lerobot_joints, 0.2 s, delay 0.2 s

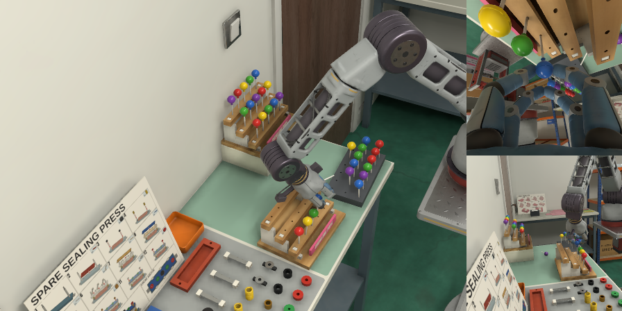R joints -46 42 100 -11 72 87, 596 283 135, -24 -51 -82, 83 -54 9, 20, tips 19 -17 146, 18 19 146, -18 5 145, -18 -6 145. Torso joints 463. Base. Camera 158 1352 1350, 41 -61 -68, -86 -51 -7
{"j1.pos": -45.8, "j2.pos": 41.6, "j3.pos": 100.3, "j4.pos": -11.1, "j5.pos": 71.7, "j6.pos": 87.2, "grip.pos": 16, "thumb_x.pos": 18.6, "thumb_y.pos": -17.2, "thumb_z.pos": 146.4, "index_x.pos": 18.4, "index_y.pos": 18.6, "index_z.pos": 146.1, "middle_x.pos": -18.4, "middle_y.pos": 4.9, "middle_z.pos": 145.5, "ring_x.pos": -18.4, "ring_y.pos": -6.2, "ring_z.pos": 145.5, "t1.pos": 462.7, "forward.pos": 0.0, "left.pos": 0.0, "turn_left.pos": 0.0}

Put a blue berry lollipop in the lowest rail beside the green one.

{"j1.pos": -45.7, "j2.pos": 41.5, "j3.pos": 100.7, "j4.pos": -11.1, "j5.pos": 71.3, "j6.pos": 87.3, "grip.pos": 4, "thumb_x.pos": 18.6, "thumb_y.pos": -7.0, "thumb_z.pos": 142.8, "index_x.pos": 18.4, "index_y.pos": 3.7, "index_z.pos": 140.6, "middle_x.pos": -18.4, "middle_y.pos": -7.6, "middle_z.pos": 139.0, "ring_x.pos": -18.4, "ring_y.pos": 6.8, "ring_z.pos": 139.6, "t1.pos": 462.7, "forward.pos": 0.0, "left.pos": 0.0, "turn_left.pos": 0.0}
